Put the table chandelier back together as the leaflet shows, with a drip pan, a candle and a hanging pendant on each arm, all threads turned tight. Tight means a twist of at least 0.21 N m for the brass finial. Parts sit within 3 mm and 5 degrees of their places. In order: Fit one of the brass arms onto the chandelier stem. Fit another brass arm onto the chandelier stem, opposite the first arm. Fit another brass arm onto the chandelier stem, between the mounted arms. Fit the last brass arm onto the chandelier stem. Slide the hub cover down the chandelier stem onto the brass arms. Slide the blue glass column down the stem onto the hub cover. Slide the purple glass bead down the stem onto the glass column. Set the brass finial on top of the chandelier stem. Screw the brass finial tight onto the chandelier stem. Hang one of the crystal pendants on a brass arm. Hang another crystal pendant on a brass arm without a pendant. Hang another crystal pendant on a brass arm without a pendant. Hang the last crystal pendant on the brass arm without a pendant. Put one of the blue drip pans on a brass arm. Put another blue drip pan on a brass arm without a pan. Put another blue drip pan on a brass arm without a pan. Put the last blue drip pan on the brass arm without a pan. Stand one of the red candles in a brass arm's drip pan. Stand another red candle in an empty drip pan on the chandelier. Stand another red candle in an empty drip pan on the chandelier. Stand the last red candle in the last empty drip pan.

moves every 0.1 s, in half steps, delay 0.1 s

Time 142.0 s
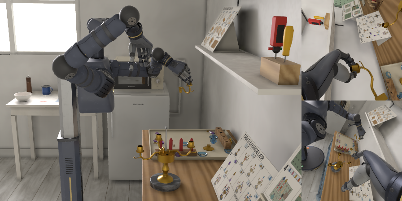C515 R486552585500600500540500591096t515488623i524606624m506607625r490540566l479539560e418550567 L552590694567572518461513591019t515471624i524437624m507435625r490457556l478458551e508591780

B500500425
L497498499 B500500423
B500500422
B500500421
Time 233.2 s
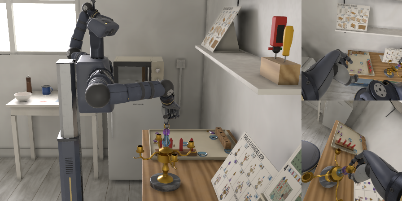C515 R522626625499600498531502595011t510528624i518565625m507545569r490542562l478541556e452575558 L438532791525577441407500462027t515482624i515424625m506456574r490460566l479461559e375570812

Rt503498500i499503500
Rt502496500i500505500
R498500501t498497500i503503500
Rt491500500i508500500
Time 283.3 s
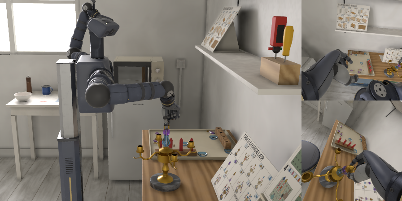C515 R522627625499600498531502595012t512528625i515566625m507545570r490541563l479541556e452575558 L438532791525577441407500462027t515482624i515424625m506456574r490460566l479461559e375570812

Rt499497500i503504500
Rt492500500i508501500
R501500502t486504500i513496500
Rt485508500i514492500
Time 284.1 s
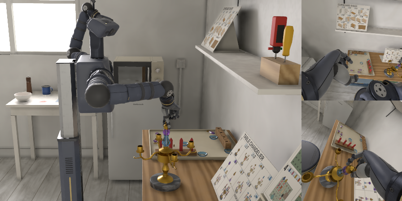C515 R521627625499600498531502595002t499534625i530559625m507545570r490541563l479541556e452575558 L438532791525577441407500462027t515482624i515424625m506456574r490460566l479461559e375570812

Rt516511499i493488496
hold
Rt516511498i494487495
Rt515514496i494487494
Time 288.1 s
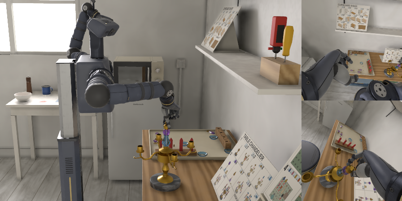C515 R521627625499600498531502595001t499536625i529559625m507545570r490541563l479541556e452575558 L438532791525577441407500462027t515482624i515424625m506456574r490460566l479461559e375570812

Ri494488495
Rt516511497i493488494
Rt516512496i492487494
Rt517513496
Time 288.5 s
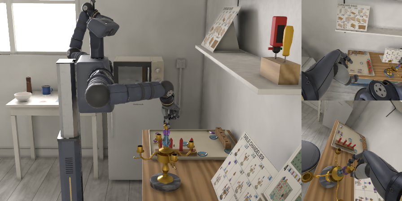C515 R521627625499600498531502595003t501534624i527560625m507545570r490541563l479541556e453575558 L438532791525577441407500462027t515482624i515424625m506456574r490460566l479461559e375570812

Rt517515495i493486494
Rt517516495
Rt517517495i496485495
Rt516518495i498485495
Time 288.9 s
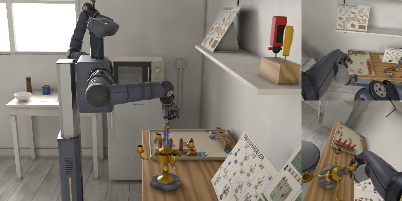C515 R522627625499600498530502595008t505531624i519563625m507545570r490541563l479541556e453575558 L438532791525577440407500462027t515482624i515424625m506456574r490460566l479461559e375570812

Rt509496501i497505500
R493498499t507493501i499507500
Rt504493500i501507500
Rt496498500i507503500
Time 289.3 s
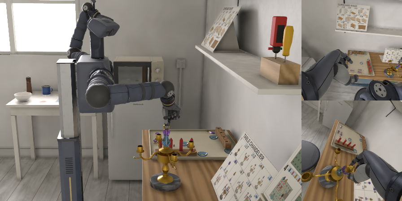C515 R522627625499600498531502595015t513526625i515568625m507545570r490541563l479541556e453575558 L438532791525577441407500462027t515482624i515424625m506456574r490460566l479461559e375570812

Rt487503500i512497500
Rt485507500i514493500
Rt490509500i510491500
R500500500t500511500i502490499
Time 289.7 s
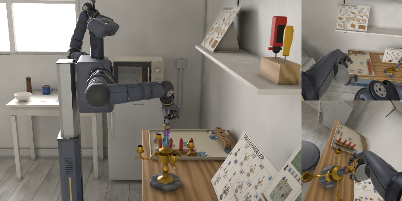C515 R522627625499600498531502595011t499529625i529566625m507545570r490541563l479541556e452575558 L438532791525577441407500462027t515482624i515424625m506456574r490460566l479461559e375570812

Rt510515499i494486496
Rt514517498i491483494
Rt515511499i492487496
Rt515510499
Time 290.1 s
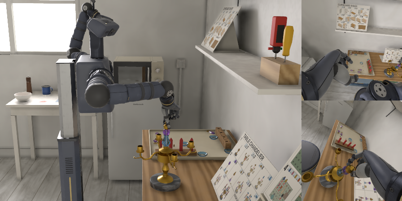C515 R521627625499600498531502595001t500536625i529559625m507545570r490541563l479541556e452575558 L438532791525577441407500462027t515482624i515424625m506456574r490460566l479461559e375570812

Rt515511498i493488495
Rt516512497
Rt517513496i494486494
Rt517514495i494486493
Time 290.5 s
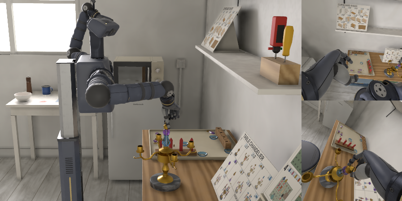C515 R522627625499600498530502595004t502534624i525561625m507545570r490541563l479541556e453575558 L438532791525577440407500462027t515482624i515424625m506456574r490460566l479461559e375570812

Ri494485494
Rt517515495i495485494
hold
Rt510495501i497504500
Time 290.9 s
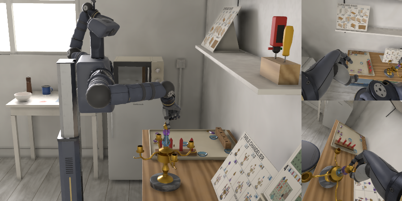C515 R523627625499600498531502595005t507534623i517563625m507545570r490541563l479541556e453575558 L438532791525577441407500462027t515482624i515424625m506456574r490460566l479461559e375570812

Rt506491501i499508500
Rt505490501
Rt499496500i504504500
Rt490501500i510499500
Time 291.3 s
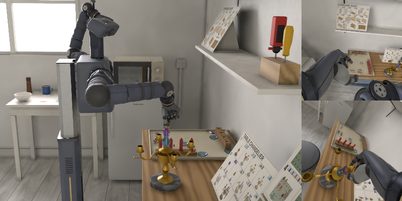C515 R521627625499600498531502595017t513525624i516570624m507545570r490541563l479541556e453575558 L438532791525577441407500462027t515482624i515424625m506456574r490460566l479461559e375570812

Rt485506500i514494500
Rt487508500i513492500
Rt495510500i505491500
Rt506514500i496487498
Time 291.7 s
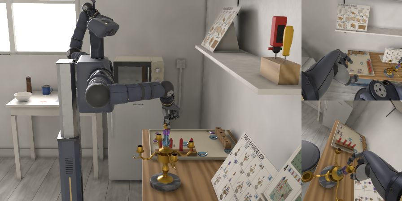C515 R522627625499600498531502595009t498530625i531564625m507545570r490541563l479541556e452575558 L438532791525577441407500462027t515482624i515424625m506456574r490460566l479461559e375570812

Rt513517498i491483495
Rt516511499i492487495
hold
Rt516511498i494488495
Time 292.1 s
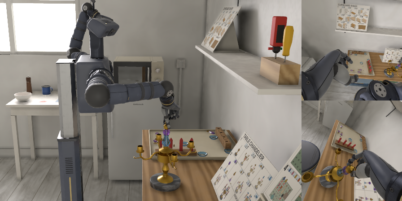C515 R521627625499600498531502595002t500535625i528560625m507545570r490541563l479541556e452575558 L438532791525577441407500462027t515482624i515424625m506456574r490460566l479461559e375570812

Rt516512497i494487494
Rt516513496i493487494
Rt516514496
Rt516514495i494486494
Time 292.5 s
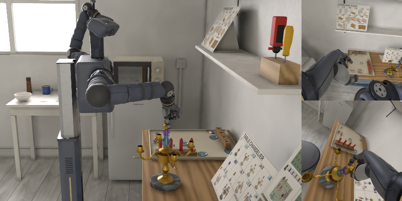C515 R522627625499600498530502595004t502534624i523562625m507545570r490541563l479541556e453575558 L438532791525577440407500462027t515482624i515424625m506456574r490460566l479461559e375570812

Rt517515495
R495498498t516515495i497485494
Rt510495501i497503500
Rt506492501i498506501
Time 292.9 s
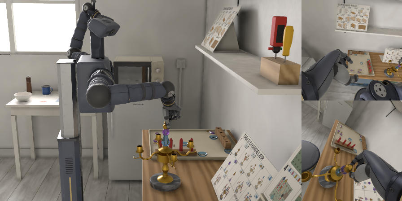C515 R523627625499600498531502595004t509535623i516562624m507545570r490541563l479541556e453575558 L438532791524577441407500462027t515482624i515424625m506456574r490460566l479461559e375570812

Rt504489501i500509501
Rt501495500i503504500
Rt493499500i508501500
R503500501t486504500i513496500
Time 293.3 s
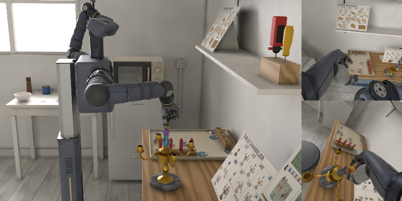C515 R521627625499600498531502595018t511525624i518570625m507545570r490541563l479541556e452575558 L437532791525576440407500462027t515482624i515424625m506456574r490460566l479461559e375570812

Rt485508500i513492500
Rt491509500i508491500
Rt502512500i500489498
Rt511516499i493485496
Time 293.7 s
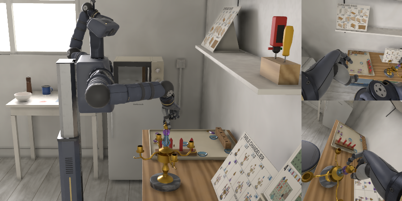C515 R522627625499600498531502595006t497532625i531562625m507545570r490541563l479541556e452575558 L438532791525577441407500462027t515482624i515424625m506456574r490460566l479461559e375570812

Rt514517498i491484494
Rt516511499i493488496
hold
Rt516511498i494488495
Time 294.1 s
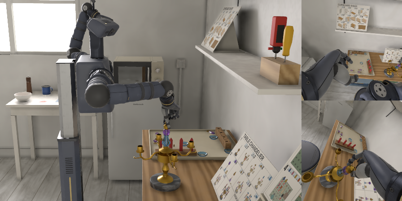C515 R521627625499600498531502595002t501535625i528560625m507545570r490541563l479541556e452575558 L438532791525577441407500462027t515482624i515424625m506456574r490460566l479461559e375570812

Rt516512497i493487494
Rt517513496i493487494
R497500499t517514495i494486494
Rt517515495i495486494
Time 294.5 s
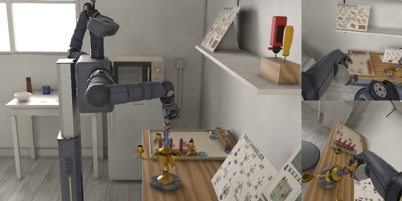C515 R522627625499600498530502595005t502534624i523562625m507545570r490541563l479541556e453575558 L438532791525577440407500462027t515482624i515424625m506456574r490460566l479461559e375570812

Ri495485494
hold
Rt510494501i497504500
Rt506490501i499508501
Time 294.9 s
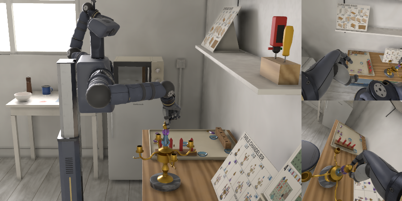C515 R523627625499600498531502595004t509535623i516561624m507545570r490541563l479541556e453575558 L438532791524577441407500462027t515482624i515424625m506456574r490460566l479461559e375570812

Rt503490501i501509501
Rt498497500i506503500
Rt489502500i512498500
R503502501t485507500i514494500
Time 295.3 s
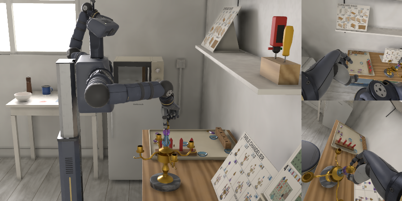C515 R521627625499600498531502595017t511525624i519570625m507545570r490541563l479541556e452575558 L437532791525576440407500462027t515482624i515424625m506456574r490460566l479461559e375570812

Rt488509500i511492500
Rt497511500i503491499
Rt508514499i495487497
Rt514517498i491483495
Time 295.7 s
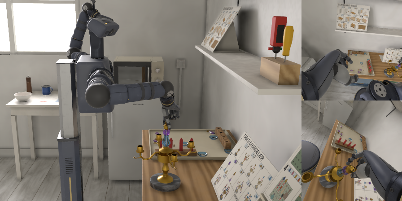C515 R522627625499600498531502595003t498534625i531560625m507545570r490541563l479541556e453575558 L438532791525577441407500462027t515482624i515424625m506456574r490460566l479461559e375570812

Rt516511499i493488496
hold
Rt516511498i494488495
Rt516512497i493488494
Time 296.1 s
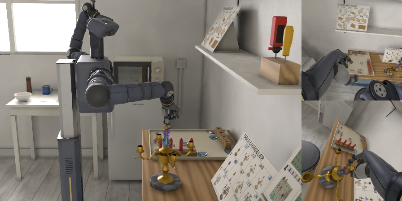C515 R522627625499600498531502595002t500535625i528560625m507545570r490541563l479541556e453575558 L438532791525577441407500462027t515482624i515424625m506456574r490460566l479461559e375570812

R499498498t517513496
Rt517514496i494487494
Rt517514495i494486494
Rt517515495
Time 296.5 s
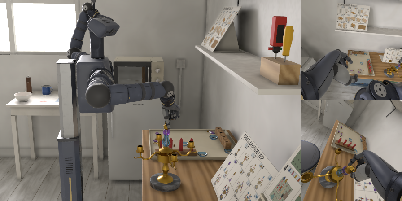C515 R522627625499600499530502595004t502534623i522562625m507545570r490541563l479541556e453575558 L438532791525577441407500462027t515482624i515424625m506456574r490460566l479461559e375570812

Rt517515495
Rt508494501i498504501
Rt504490501i499509501
Rt502489501i499510501
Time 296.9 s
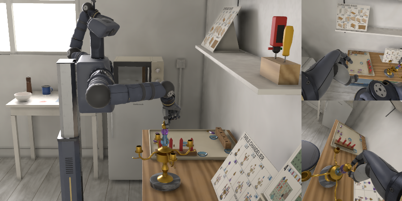C515 R522627625499600498531502595005t512533623i516562624m507545570r490541563l479541556e453575558 L438532791524577441407500462027t515482624i515424625m506456574r490460566l479461559e375570812

Rt499495501i504504500
Rt491500500i509500500
R503502501t485505500i514495500
Rt486509500i513493500
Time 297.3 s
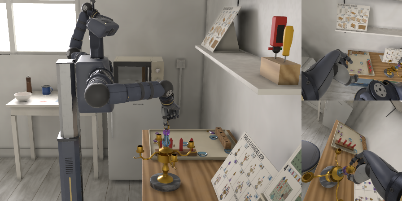C515 R521627625499600498531502595017t508525625i521569625m507545570r490541563l479541556e452575558 L438532791525576440407500462027t515482624i515424625m506456574r490460566l479461559e375570812

R500500500t493510500i506491500
Rt504513500i498488498
Rt512516498i492484495
Rt514517497i492484494
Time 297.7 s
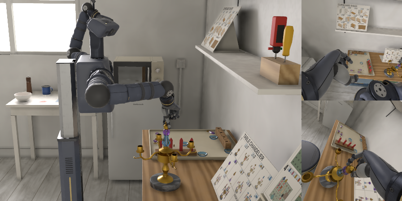C515 R521627625499600498531502595002t499535625i530559625m507545570r490541563l479541556e452575558 L438532791525577441407500462027t515482624i515424625m506456574r490460566l479461559e375570812

Rt516511499i494488496
Ri494488496
Rt516511498i493488495
Rt516512497i492487494
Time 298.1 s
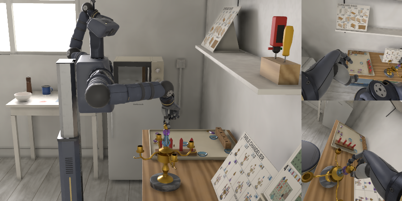C515 R522627625499600498531502595002t501535625i528560625m507545570r490541563l479541556e452575558 L438532791525577441407500462027t515482624i515424625m506456574r490460566l479461559e375570812

Rt518513496
Rt517514495i494486494
Rt517515495i495486494
Rt518516495
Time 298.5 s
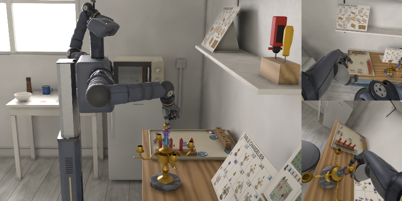C515 R522627625499600498530502595005t503533624i520562625m507545570r490541563l479541556e453575558 L438532791525577440407500462027t515482624i515424625m506456574r490460566l479461559e375570812

Ri499486495
Rt507493501i499506501 L496500500
R491498500t503489501i499510501
Rt500490501i501510501
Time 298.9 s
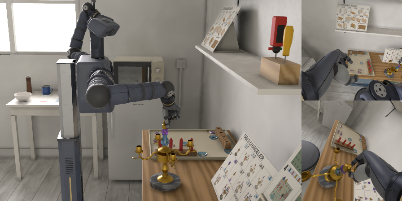C515 R522627625499600498531502595006t511532624i516563624m507545570r490541563l479541556e453575558 L438532791525577441407500462027t515482624i515424625m506456574r490460566l479461559e375570812

Rt496497500i507503500
Rt488503500i512497500
R503500501t485507500i514493500
Rt490509500i510492500
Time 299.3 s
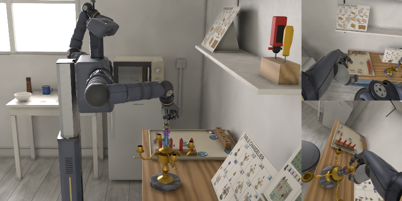C515 R521627625499600498531502595013t502527625i527567625m507545570r490541563l479541556e452575558 L438532791525577440407500462027t515482624i515424625m506456574r490460566l479461559e375570812

R500500500t500511500i502490499
Rt510515499i494486496 L498500501
Rt514517498i491483494
Rt516511499i493488495
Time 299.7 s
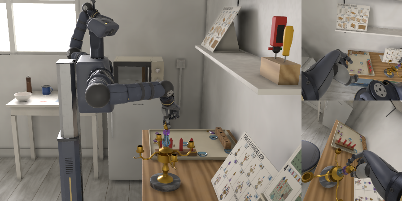C515 R522627625499600498531502595001t500536625i529559625m507545570r490541563l479541556e452575558 L438532791525577441407500462027t515482624i515424625m506456574r490460566l479461559e375571812

hold
Rt516511498i493488495
Rt516512497
Rt517513496i493487494
Rt517514496i493486494
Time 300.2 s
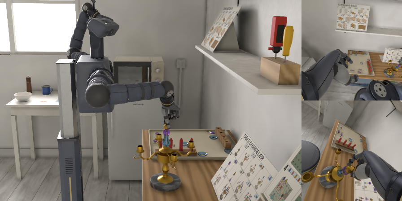C515 R522627625499600498531502595003t501534624i526561625m507545570r490541563l479541556e453575558 L438532791525577441407500462027t515482624i515424625m506456574r490460566l479461559e375571812

Rt517515495
Rt517515495i495485494
Ri498485495
Rt510495501i497504500
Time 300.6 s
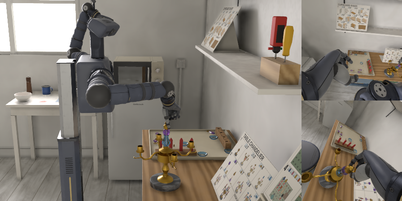C515 R522627625499600498530502595005t504533623i518563625m507545570r490541563l479541556e453575558 L438532791525577441407500462027t515482624i515424625m506456574r490460566l479461559e375571812

Rt506491501i499508501
Rt503490501i500509501
Rt499496500i505504500
Rt490501500i510499500
